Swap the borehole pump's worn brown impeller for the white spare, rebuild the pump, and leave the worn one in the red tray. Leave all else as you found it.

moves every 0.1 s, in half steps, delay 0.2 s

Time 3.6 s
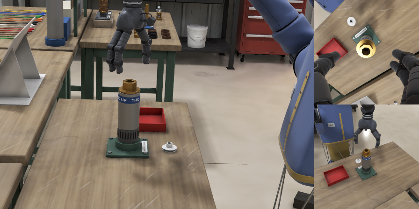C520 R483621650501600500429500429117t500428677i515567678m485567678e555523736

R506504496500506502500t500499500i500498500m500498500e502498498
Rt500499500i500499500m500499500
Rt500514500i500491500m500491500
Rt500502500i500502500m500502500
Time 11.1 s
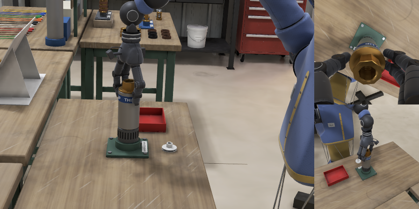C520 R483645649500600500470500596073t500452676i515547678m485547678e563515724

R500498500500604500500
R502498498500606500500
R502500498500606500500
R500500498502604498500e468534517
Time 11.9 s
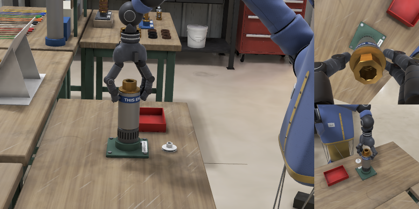C520 R483645649500600500596500528073t500452676i515547678m485547678e548530738

R502498498502586500500e486516502
R502498498500592500500
R504498500500598500500e480526512
R504500500500600500500
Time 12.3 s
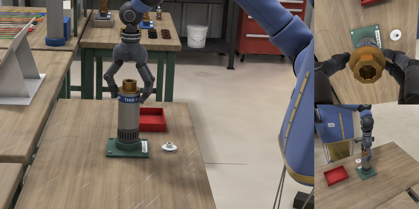C520 R483645650500600500592500461073t500452676i515547678m485547678e545534740

R502498498500600500500
R502498498500600500500e476532510
R504498498500600498500
R504496496500600498500
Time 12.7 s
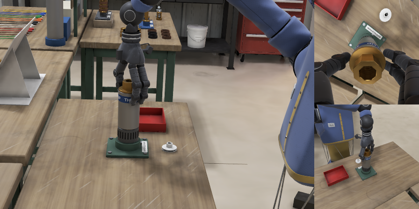C520 R483645650500600500540500408073t500452676i515547678m485547678e540541744

R502500498502596500500t500502500i500498500m500498500e482526504
R502500498502588500500t500505500i500495500m500495500e498500496
R504498496500576500500
R504496496500550500500t500505500i500495500m500495500
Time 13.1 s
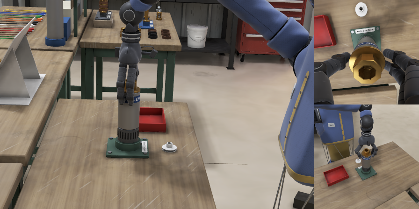C520 R483645650500600500468500405072t500452676i515547678m485547678e538544745

Rt500499500i500495500m500499500
R502498498500482500500t500501500i500499500m500499500
R502496498500450500500t500515497i500490498m500489498
R502496498500426500500t500529493i500480496m500479496
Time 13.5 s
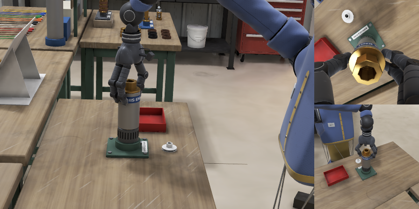C520 R483645650500600500443500418065t500455676i515542678m485543678e537545745

R500498498500410500500t500536489i500473493m500473493e516478488
R500496498500402502500
R500496498500400502500t500535489i500472493m500472493
R500496496500400500500e518472484
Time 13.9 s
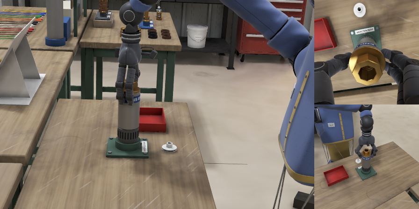C520 R483645650500600500498500400061t500458676i515541678m485542678e540540743

R500496496500400500500
R500496496500400500500
R500496496500400500500e520472480
R500496496500400500500
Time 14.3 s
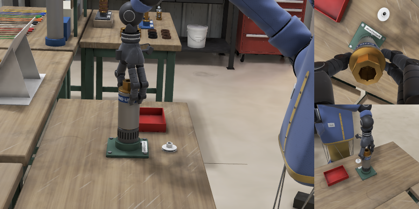C520 R483645650500600500567500425061t500458676i515541678m485541678e545534740

R502496496500398502500e524470478
R502496496498396500500
R502496494500396500500e526470476
R502496494500396500500
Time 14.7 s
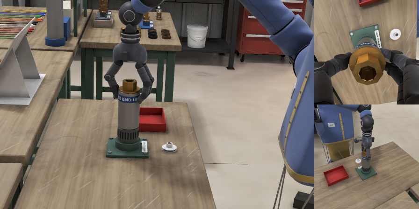C520 R483645650500600500600500493061t500458676i515541678m485541678e550527736

R502496494500396500500
R502496496500396500500e529472473
R504496496498396500500
R504496496498396500500
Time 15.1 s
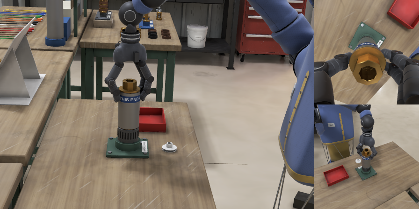C520 R483645649500600500576499566061t500458676i515541678m485542678e557520729

R504496496500396500500e531474463
R504496496500396502500
R504496496500398502500
R504496498500396500500
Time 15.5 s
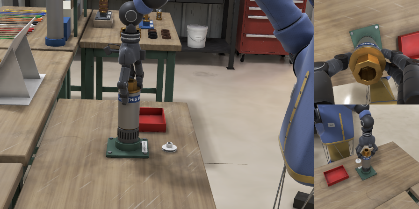C520 R483645649500600500507500600061t500458676i515541678m485542678e564514722

R504496496500396500500e529480459
R504496498500396500500
R504496498500396500500
R502496498500400500500t500521495i500483497m500483497
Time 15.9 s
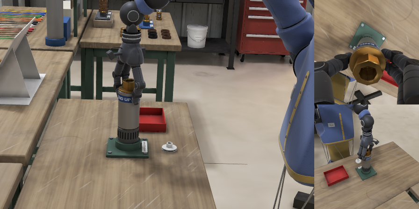C520 R483645649500600500434500576061t500458676i515541678m485542678e571509713

R502496498500414500500t500504500i500497500m500497500e498502496
R502496498500438500500t500499500i500501500m500501500e480512522
R502496498500468498500t500497500i500502500m500502500
R502498496500492500500t500497500i500503500m500503500
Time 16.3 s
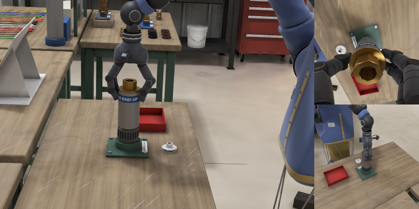C520 R484645650500600500401500516063t500457676i515543678m485543678e573508711

R502498496t500496500i500504500m500504500
Rt500496500m500504500
Rm500502500
hold
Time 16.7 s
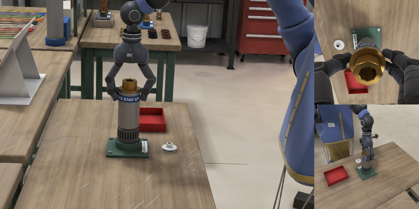C520 R484645649500600500400500508071t500453676i515546678m485547678e573508712

Rm500499500
R502498500
hold
hold
hold
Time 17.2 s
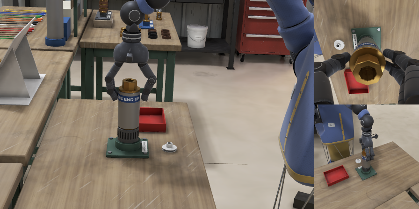C520 R484645650500600500400500508074t500451676i515547678m485547678e573508712

R500498496500530500500
R500498496500562500500
R500500498500584500500
R502498498500598500500
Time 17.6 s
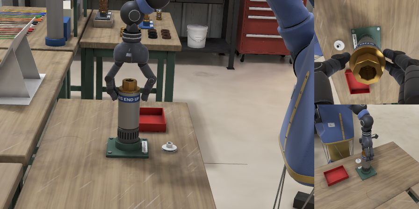C520 R483645649500600500403500524074t500451676i515547678m485547678e571510715

R502498498500604500500
R500498496500606500500
R500498496500604500500
R500498498502606500500
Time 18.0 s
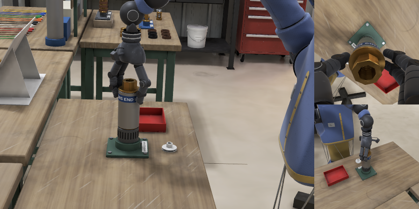C520 R483645650500600500444500583074t500451676i515547678m485547678e563515724

R502498498500606500500e466530525
R502498496500606500500
R500498498500604500500
R500500500500606498500
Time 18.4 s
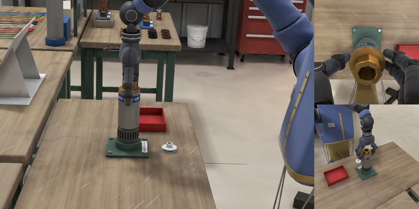C520 R483645649500600500520501598074t500451676i515547678m485547678e557521731

R500500500500604498500e468534519
R500498498502604500500
R502496498502604500500
R502498498500600500500
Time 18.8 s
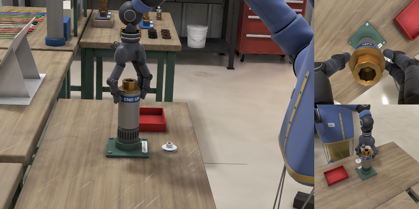C520 R483645650500600499584500554074t500451676i515547678m485547678e550528736

R502500500500600500500e472534515
R502498500502600500500
R504496498502600500500
R504500498500602500500e474534512
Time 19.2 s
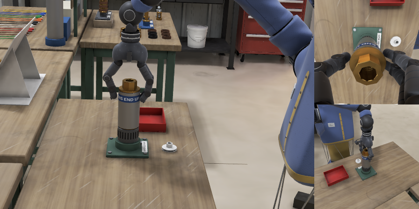C520 R482645650500600500598500480074t500451676i515547678m485547678e544535741

R502500500500600500500
R502498498500600498500
R502498498500600498500e480530508
R504498498500598500500
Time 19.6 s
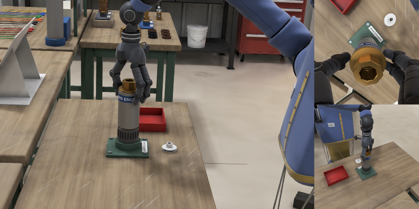C520 R483645650500600500557500418074t500451676i515547678m485547678e539542744

R504496498500596500500
R504498498502596500500e482528504
R504500498502592500500t500505501i500495500m500495500e490514498
R504498496500582500500e498502498
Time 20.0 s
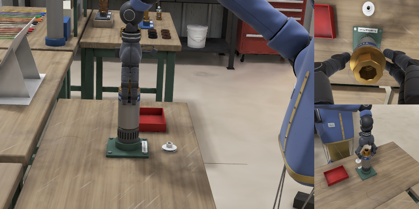C520 R483645650500600499487499401074t500451676i515547678m485547678e536547746

R502498496500566500500t500505500i500495500m500495500
R502498498500536500500t500505500i500499500m500495500
R502500498500502500500t500502500i500499500m500499500
R502498500500466500500t500515497i500489498m500489498
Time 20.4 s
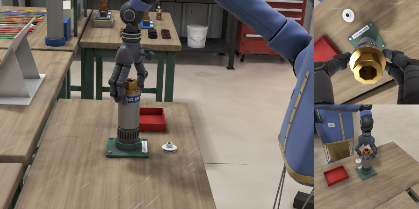C520 R483645650500600500436500423065t500455677i515543678m485543678e535548746

R502498498500436500500t500528492i500478495m500479495
R500498498500416500500t500535489i500471493m500472493e510482490
R500496498500404500500t500533489
R502496498500400500500t500534489i500471493m500472493
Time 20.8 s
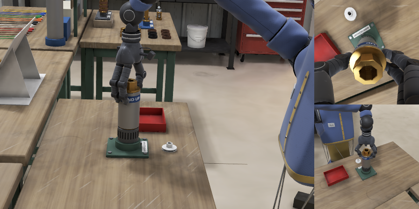C520 R483645650500600500463500407061t500459676i515542678m485542678e537546746

R502496498500400500500e516474488
R502496498500400502500
R502496498500402502500e518472484
R502496498500402500500
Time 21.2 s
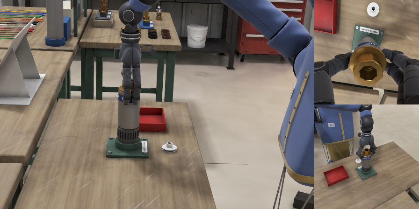C520 R483645650500600500537500407060t500459676i515542678m485541678e541540743

R502496496500400500500
R502496498500400500500e522470480
R502496498500400500500
R502496498500400502500
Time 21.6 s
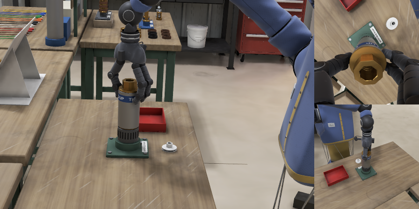C520 R483645650500600500590500457060t500459676i515542678m485541678e546533740

R502496498500398502500e524470478
R502496498500396500500
R502496498500396500500
R502496500500394500500e528470475
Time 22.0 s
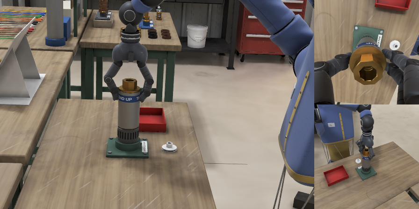C520 R483645649500600500595500532060t500459676i515542678m485541678e551526735

R502496500500394502500
R502496498500396502500
R502496500500396500500e531474469
R502496500500396500500
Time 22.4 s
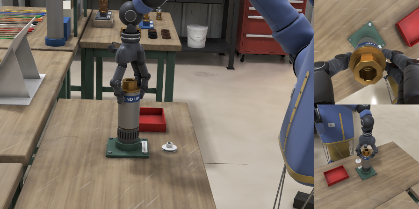C520 R483645649500600500544500590060t500459676i515542678m485541678e558519729

R502496500500396500500
R502496500500396500500
R500496500500396500500e531476461
R500496500498396500500
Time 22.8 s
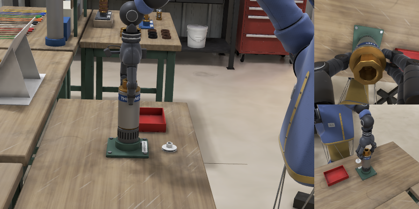C520 R484645649500600500467500594060t500459676i515542678m485541678e565514721

R500496498498396502500t500531490i500474494m500475494
R500496500500408502500t500514497i500488498m500488498e514492478
R500496498500422500500t500499500i500501500m500501500e502498488
R500496498500450500500t500498500i500502500m500502500
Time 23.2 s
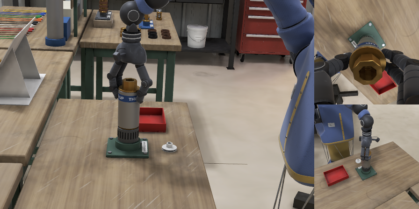C520 R484645650500600500410500544060t500459676i515542678m485541678e571509714

R502496498500480500500t500498500i500503500m500503500
Rt500498500i500504500m500504500
Rt500496500i500505500m500505500
R502498498500500500500t500496500i500503500
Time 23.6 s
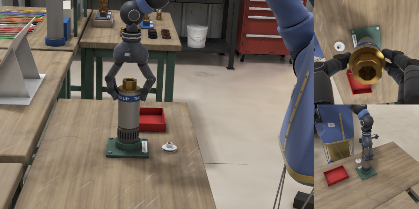C520 R484644650500600500401500515066t500455676i515544678m485544678e572509713

Ri500501500m500502500
R502498496500520500500t500499500
R502498496500550500500
R500498498500576500500
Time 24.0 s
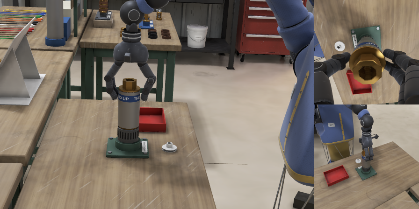C520 R484644650500600500401500517074t500451676i515547678m485547678e572509714

R500498498500594500500
R502498496500604500500
R502498496502604500500
R502498496502604500500
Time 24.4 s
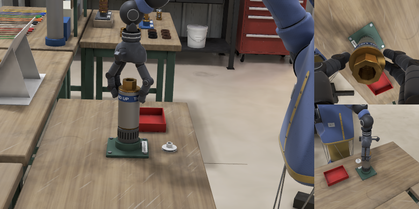C520 R483644650500600499429501570074t500451676i515547678m485547678e565513722

R500498496500604500500
R498498498500604500500
R500498498500602500500e468532521
R502498496502604500500
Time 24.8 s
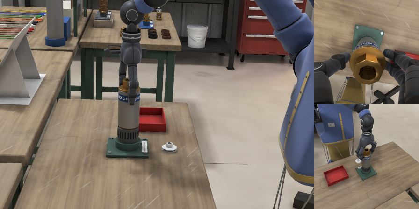C520 R483644649500600499500501600074t500451676i515547678m485547678e558520730

R502498498502604500500
R500500498500604500500
R500500500500604500500e468534521
R502498500500602500500
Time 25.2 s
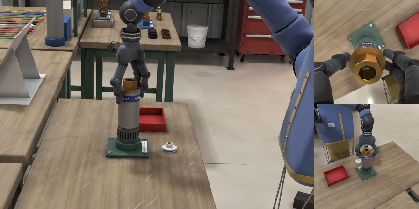C520 R483644650500600500571500570074t500451676i515547678m485547678e551527736

R502496498500600500500
R502498498500600498500e472534511
R502500500502600498500
R502498498502598500500
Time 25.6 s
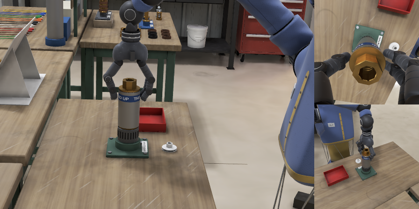C520 R483644650500600499600500501074t500451676i515547678m485547678e546533740

R502498498500600500500e476532512
R502498500500598500500
R504498500500600500500
R504498498502600500500e478530508
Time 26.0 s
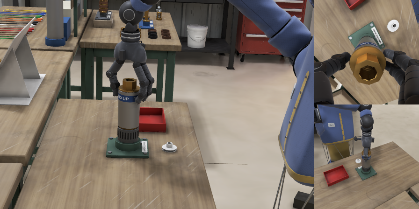C520 R483644650500600500574500432074t500451676i515547678m485547678e541540744

R504500498502600498500
R502498496500598500500e482528506
R502500498500596500500
R504498498500594500500t500504500i500496500m500496500e488520504
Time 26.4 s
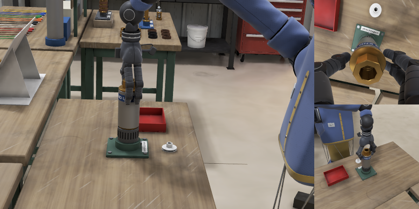C520 R483644650500600500508500400074t500451676i515547678m485547678e537546746

R504498496500584500500t500505500i500495500m500495500e498500498
R504498498500570500500t500505500
R504498498500542500500t500505500i500495500m500495500
R502500498500510500500t500500501i500501500m500500501
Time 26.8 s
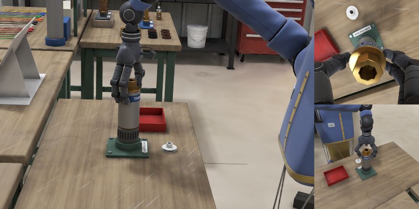C520 R483644650500600500444500417067t500455676i515544678m485544678e536547746

R500498498500472500500t500512498i500491499m500491499
R500498498502442500500t500525494i500481497m500481497
R500498498502420500500t500535489i500472494m500473493
R502496498500406500500e514478492
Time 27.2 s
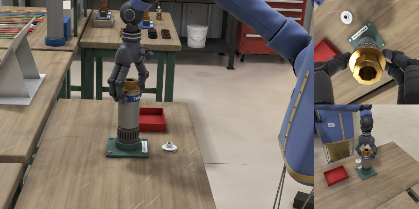C520 R483645650500600500447500415063t500457677i515543678m485542678e536547746

R502496498500400500500t500536488i500472493m500472493
R500496498500400500500e516474486
R502496498500400500500
R502496498500402502500t500535489
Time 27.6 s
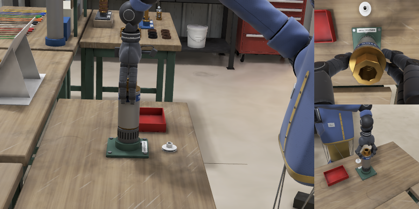C520 R483645650500600500514500401060t500459676i515542678m485541678e540541744

R502496498500400502500e520472484
R502496498500402500500
R502496498500400500500
R502496498500400502500e520472478
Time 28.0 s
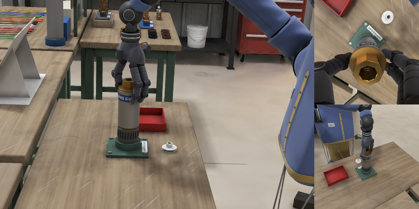C520 R483645650500600500578500437060t500459676i515542678m485541678e544535741

R502496498500400502500
R502496498500398500500
R502496498500396500500e526468475
R502496498500396502500
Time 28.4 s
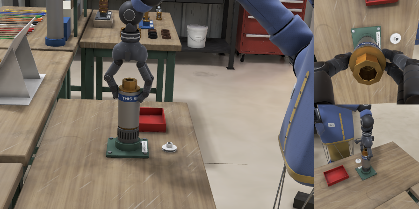C520 R483644649500600500600500508060t500459676i515542678m485541678e549529737

R502496498500396502500
R502496498500396500500
R502496498500396500500e531470469
R502496498500396502500
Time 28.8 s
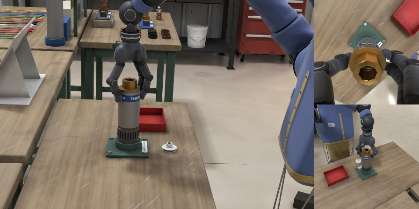C520 R483644649500600500565500576060t500459676i515542678m485541678e555522731

R502496500500396502500
R502496500500396500500
R502496500498396500500
R502496498498396500500e531476463
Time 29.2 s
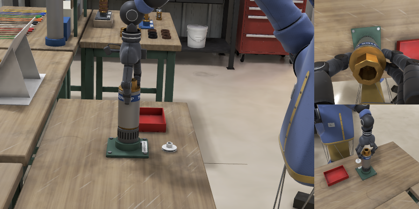C520 R483644649500600500492500600060t500459676i515542678m485541678e563515724

R500496498500396500500
R500496498500394500500
R500496498500404500500t500518496i500486498m500486498e514492480
R500496498498418500500t500501500i500499500m500499500e502500494
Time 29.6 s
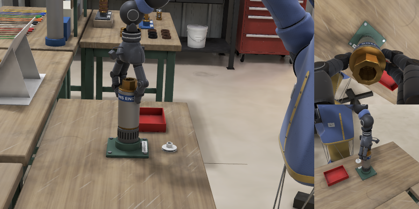C520 R484644650500600501423500564060t500459676i515542678m485541678e570510715

R500496498498442500500t500499500i500501500m500501500
R502496498500474500500t500498500i500503500m500503500
Rt500498500i500504500m500504500
Rt500496500i500505500m500505500
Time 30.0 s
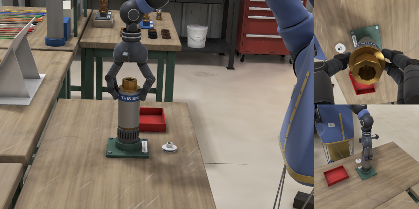C520 R483644650500600500401500517065t500456677i515543678m485542678e572509713

Rt500496500
Ri500502500
R502498496500516500500t500499500m500501500
R502498496500544500500
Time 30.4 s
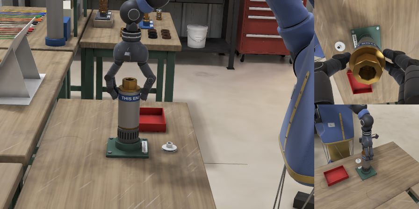C520 R483644650500600500401500516073t500452676i515547678m485547678e572509713

R502498498500570500500
R500498498500588500500
R500500496500600500500
R500500496502604500500
